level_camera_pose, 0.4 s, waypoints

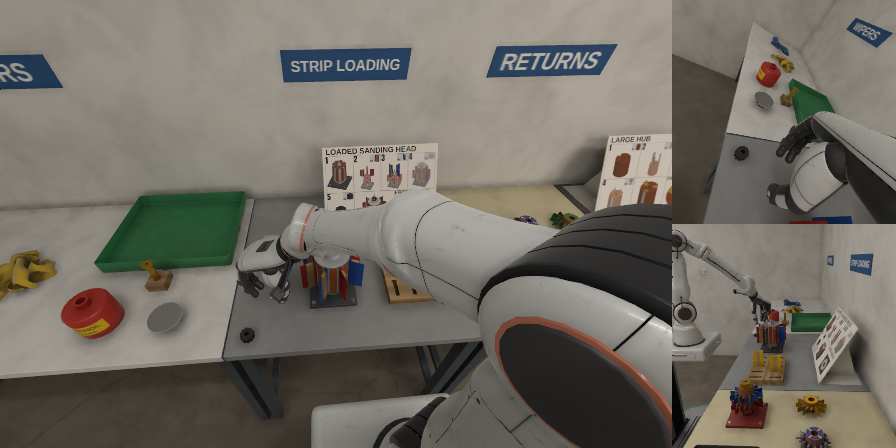R -169 615 391, 1 100 1, -92 1 40, 48, tips 22 32 177, 34 101 178, 9 102 178, -14 57 93, -30 55 84. Base. Camera 756, 0 69 72, 100 0 0
R458654348501600501408501540048t500500500i500500500m500500500r500500500l500500500 B500500500

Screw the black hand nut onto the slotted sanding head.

R439671335500600501405500532048r500500501l500500501
